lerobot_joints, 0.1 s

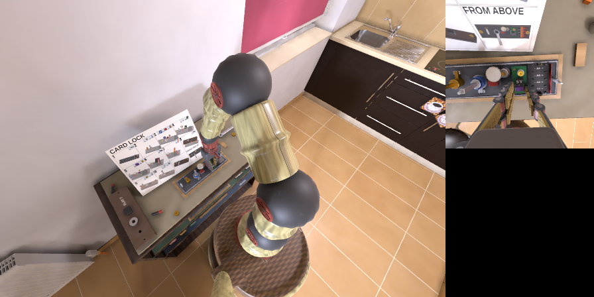R joints 1 7 39 112 1 22 -14, 441 -4 56, -1 0 -100, 22 -98 0, 27. Torso joints 253. Base. Camera 37 157 901, 47 -26 -84, -49 -87 0
{"j1.pos": 0.8, "j2.pos": 6.7, "j3.pos": 39.1, "j4.pos": 112.1, "j5.pos": 0.6, "j6.pos": 22.3, "j7.pos": -13.8, "grip.pos": 21, "t1.pos": 253.3, "forward.pos": 0.0, "left.pos": 0.0, "turn_left.pos": 0.0}

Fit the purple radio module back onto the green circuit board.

{"j1.pos": 0.8, "j2.pos": 6.8, "j3.pos": 39.1, "j4.pos": 112.0, "j5.pos": 0.5, "j6.pos": 22.3, "j7.pos": -13.6, "grip.pos": 8, "t1.pos": 253.3, "forward.pos": -0.1, "left.pos": 0.1, "turn_left.pos": 0.0}
